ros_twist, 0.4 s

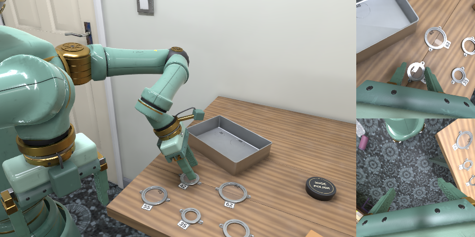R 503 -46 171, -1 0 -100, 15 99 0, 110. L 487 309 33, 40 24 -89, 52 -86 0, 47. Camera 828 -180 510, -55 69 -48, 78 62 0

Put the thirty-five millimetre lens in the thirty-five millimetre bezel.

right_twist: {linear: {x: 0.000, y: 0.000, z: 0.000}, angular: {x: 0.00, y: 0.00, z: 0.00}}
right_gripper: {position: 0.110}
left_twist: {linear: {x: -0.044, y: 0.195, z: 0.095}, angular: {x: -0.11, y: 0.13, z: 0.62}}
left_gripper: {position: 0.043}
